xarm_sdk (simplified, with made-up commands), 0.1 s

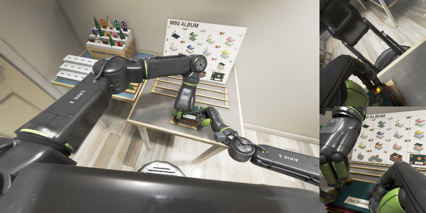R 378 -135 63, 38 65 -66, 91 -17 37, 0, tips 21 44 80, 17 50 125, 6 44 74, -10 40 66, -22 39 60. L 377 -57 74, 1 -1 -100, 97 -25 1, 14, tips 17 -32 124, 24 -62 125, 6 -60 125, -10 -41 56, -22 -42 51. Base. Head 5 57. Camera 91 4 547, 55 5 -83, 9 -100 0
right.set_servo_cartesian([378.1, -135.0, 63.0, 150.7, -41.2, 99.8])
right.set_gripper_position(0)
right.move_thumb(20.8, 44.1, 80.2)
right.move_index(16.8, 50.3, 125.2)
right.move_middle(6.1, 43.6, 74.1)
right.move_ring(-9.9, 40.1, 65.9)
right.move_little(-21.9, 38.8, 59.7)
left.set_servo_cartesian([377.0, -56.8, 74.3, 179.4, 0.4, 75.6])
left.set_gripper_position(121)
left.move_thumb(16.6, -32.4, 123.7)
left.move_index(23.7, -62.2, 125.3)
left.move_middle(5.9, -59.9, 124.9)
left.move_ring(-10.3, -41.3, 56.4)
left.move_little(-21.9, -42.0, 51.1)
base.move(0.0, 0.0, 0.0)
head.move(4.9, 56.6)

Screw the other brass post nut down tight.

right.set_servo_cartesian([378.0, -135.6, 60.7, 151.2, -41.1, 99.5])
right.move_thumb(20.8, 44.3, 80.3)
right.move_index(15.7, 53.6, 125.3)
right.move_middle(6.1, 43.6, 74.0)
right.move_ring(-9.9, 40.1, 65.8)
right.move_little(-22.1, 38.7, 60.0)
left.set_servo_cartesian([377.5, -57.1, 74.3, 179.7, -0.1, 66.6])
left.set_gripper_position(157)
left.move_thumb(16.6, -29.4, 123.7)
left.move_index(23.7, -65.2, 125.3)
left.move_middle(5.9, -61.9, 124.9)
left.move_ring(-9.3, -40.3, 57.4)
left.move_little(-21.2, -41.2, 51.5)
